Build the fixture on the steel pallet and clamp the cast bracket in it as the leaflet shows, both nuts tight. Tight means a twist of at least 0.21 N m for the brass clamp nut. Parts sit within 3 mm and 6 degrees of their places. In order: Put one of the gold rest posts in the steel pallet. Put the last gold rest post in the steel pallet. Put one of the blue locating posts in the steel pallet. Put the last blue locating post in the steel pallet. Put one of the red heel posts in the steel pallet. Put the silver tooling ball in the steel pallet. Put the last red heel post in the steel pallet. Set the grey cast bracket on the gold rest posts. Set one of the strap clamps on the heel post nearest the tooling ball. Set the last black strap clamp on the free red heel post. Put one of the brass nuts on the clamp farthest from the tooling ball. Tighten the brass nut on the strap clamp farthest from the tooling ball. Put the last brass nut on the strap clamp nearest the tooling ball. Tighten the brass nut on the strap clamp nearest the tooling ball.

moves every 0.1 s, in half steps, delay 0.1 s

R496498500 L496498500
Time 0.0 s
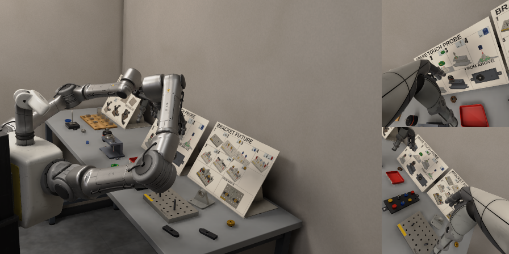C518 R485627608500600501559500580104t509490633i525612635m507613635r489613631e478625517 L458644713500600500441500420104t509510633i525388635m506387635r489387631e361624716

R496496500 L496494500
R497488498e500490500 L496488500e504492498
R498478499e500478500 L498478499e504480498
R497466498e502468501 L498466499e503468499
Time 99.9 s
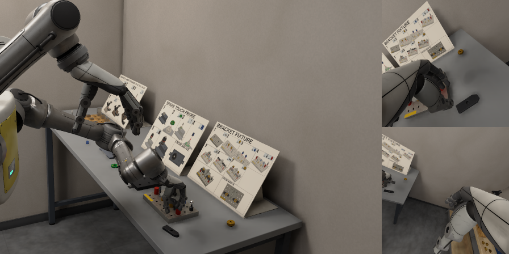C518 R456571453500600501598500521104t509490633i525612635m507613635r489613631e391569389 L495688569500600500426500432033t514474634i526425636m507425635r489457571e427644626

L496544484500496500500
L496528495
L497512501
hold
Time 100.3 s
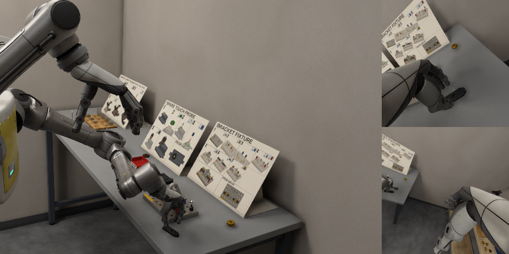C518 R456571453500600501598500521104t509490633i525612635m507613635r489613631e391569389 L495696566500600500428500431033t514474634i526425636m507425635r489457571e427647623

hold
hold
L497512501
L496526502e497506498
L496532502
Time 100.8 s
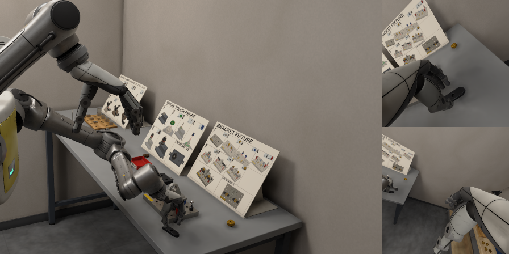C518 R456571453500600501598500521104t509490633i525612635m507613635r489613631e391569389 L495698565500600500428500431033t514474634i526425636m507425635r489457571e426648622

L499526502498500499500
L497514501
hold
hold
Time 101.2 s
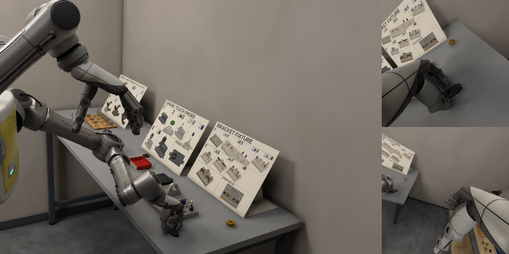C518 R456571453500600501598500521104t509490633i525612635m507613635r489613631e391569389 L495702565500600500428500431033t514474634i526425636m507425635r489457571e426650622

hold
Lt501496500i500505500m500504500
Lt501494500i500506500m500505500
Li500507500m500505500
Lt501494500i500507500m500505500
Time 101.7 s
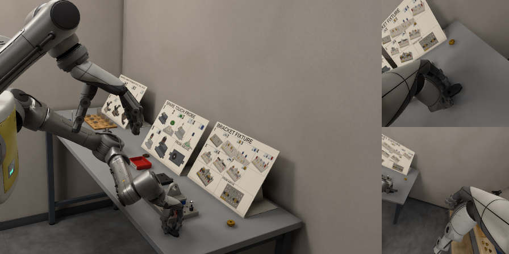C518 R456571453500600501598500521104t509490633i525612635m507613635r489613631e391569389 L495702565500600499428500431025t515471635i526430636m507429635r489457571e426650622

Lt501494500i500507500m500505500
Lt501494500i500507500m500505500
Lt500499499i500502499m500506500
Lt501494498i499504498m500502499
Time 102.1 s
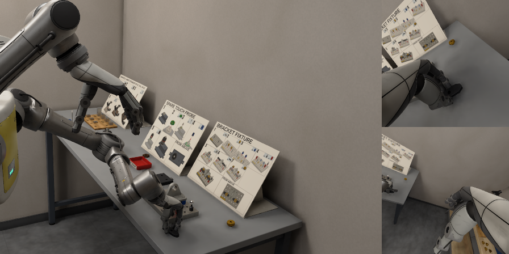C518 R456571453500600501598500521104t509490633i525612635m507613635r489613631e391569389 L495702566501600499428500431019t515469635i526435637m507434636r489457571e426650622

L497504501t501489497i499506498m500502498r500500498
Lt502484496i499508498m500504498r500500497
L496490502t502485496r500500497
L497468505500502500500t502485497m499505498r500500497
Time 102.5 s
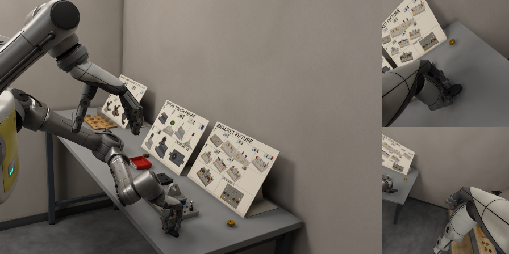C518 R456571453500600501598500521104t509490633i525612635m507613635r489613631e391569389 L494702566500600500428500431017t515468634i527435636m507434636r489457568e426650622

L494440518500504500500t501486496r500500497
L490420538500506500500t501486496i498508497r500500497e503460543
L484420560500508500500e493456563
L481428577500508500500t501486496r500499497e481460577
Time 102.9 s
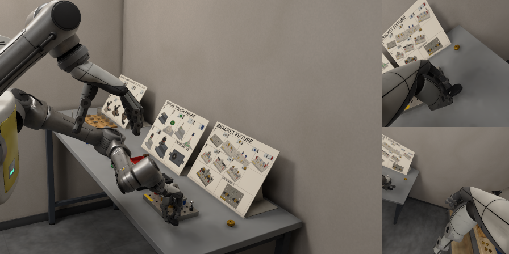C518 R456571453500600501598500521104t509490633i525612635m507613635r489613631e391569389 L494690571501600500426500433017t515468635i526435636m506434635r489457565e426645627

L477444588501510503500e469468581
L475454594501510503500e461468584
L473462598500508500500t501486497r500499498e453466586
L474468601500508500500t501486497
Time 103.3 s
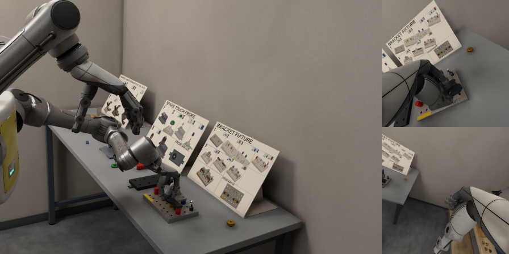C518 R456571453500600501598500521104t509490633i525612635m507613635r489613631e391569389 L489679588500600500421500438017t516468635i526435636m506434635r489456562e420638644

L474476601500508500500t501486497r500499498
L473480602499508502500t501486496r500498499
L474488601500508500500t501486496
L474496601502508501500t501486496e427470566
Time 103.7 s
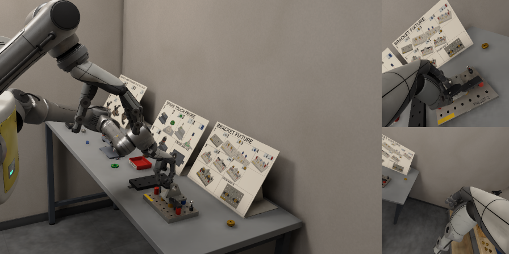C518 R456571453500600501598500521104t509490633i525612635m507613635r489613631e391569389 L484675609500600499418500443017t515468635i526435636m506434635r489454560e406632661

L478514582502506501500t501486496
L486534548500504500500t501486496
L493546519t501486496
L497540505t501486496
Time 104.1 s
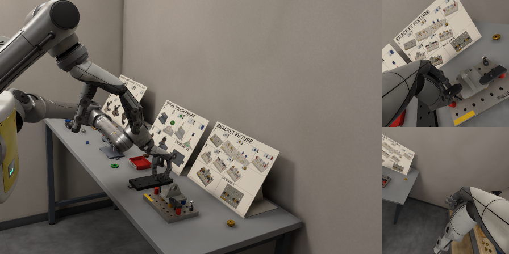C518 R456571453500600501598500521104t509490633i525612635m507613635r489613631e391569389 L480679623500600500415500447017t515468635i526435636m506434635r489453560e394630671

L497526501t501486496
Lt501486496
Lt501486496
L497498501t501486496
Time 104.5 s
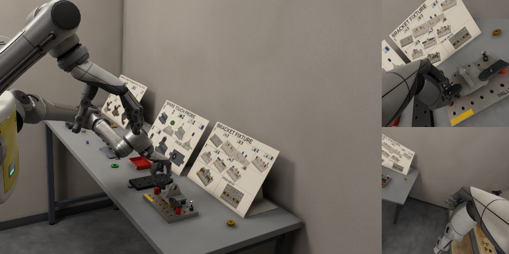C518 R456571453500600501598500521104t509490633i525612635m507613635r489613631e391569389 L480684623500600500415500447017t515468635i526435636m506434635r489453560e393633671

Lt501486496
Lt501486496
Lt501486496
L498498499t501486496
Lt501486496
Lt501486496
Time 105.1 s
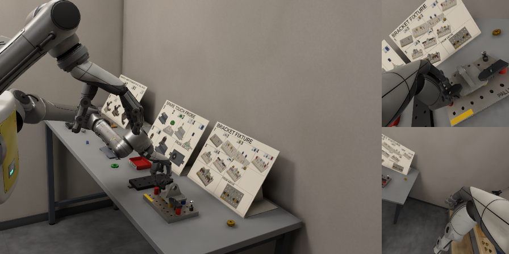C518 R456571453500600501598500521104t509490633i525612635m507613635r489613631e391569389 L480685623500600500415500447017t515468635i526435636m506434635r489453560e393633671

Lt501486496
Lt500486496
Lt500486496
L499496502500498500500t500486496
L499496502500496500500t500486496
L499500502t500486496
L499504502t500486496
L497504501t500486496
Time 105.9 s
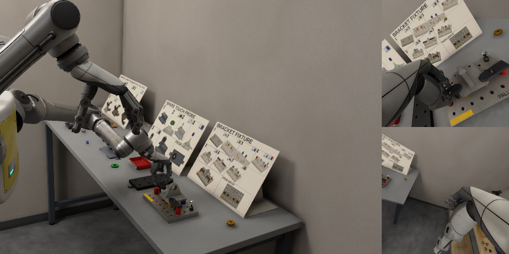C518 R456571453500600501598500521104t509490633i525612635m507613635r489613631e391569389 L480684623500600500416500445017t515468635i526435636m506434635r489453560e393633670

L497504501t500486496
L497504501t500486496m500506497
L497504501t500486496
L497506501t500486497
